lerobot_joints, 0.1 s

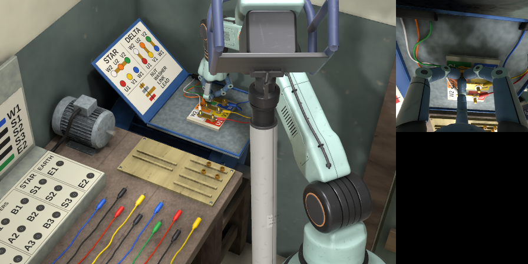R joints -2 43 62 0 63 166, 616 28 30, 1 0 -100, -96 -28 -1, 8, tips 0 -12 132, 10 6 132, -10 6 132. Torso joints 166. Base. Camera -847 686 1344, 68 -28 -67, -37 -93 2
{"j1.pos": -2.5, "j2.pos": 43.2, "j3.pos": 62.0, "j4.pos": -0.3, "j5.pos": 63.2, "j6.pos": 166.2, "grip.pos": 5, "thumb_x.pos": 0.0, "thumb_y.pos": -12.0, "thumb_z.pos": 132.0, "index_x.pos": 10.3, "index_y.pos": 5.9, "index_z.pos": 132.1, "middle_x.pos": -10.1, "middle_y.pos": 5.6, "middle_z.pos": 132.3, "t1.pos": 165.8, "forward.pos": 0.0, "left.pos": 0.0, "turn_left.pos": 0.0}

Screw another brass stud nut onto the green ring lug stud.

{"j1.pos": -2.4, "j2.pos": 43.2, "j3.pos": 62.0, "j4.pos": -0.2, "j5.pos": 63.2, "j6.pos": 152.1, "grip.pos": 9, "thumb_x.pos": 0.0, "thumb_y.pos": -15.0, "thumb_z.pos": 132.0, "index_x.pos": 13.3, "index_y.pos": 7.9, "index_z.pos": 132.1, "middle_x.pos": -13.1, "middle_y.pos": 7.6, "middle_z.pos": 132.3, "t1.pos": 165.8, "forward.pos": 0.0, "left.pos": 0.0, "turn_left.pos": 0.0}
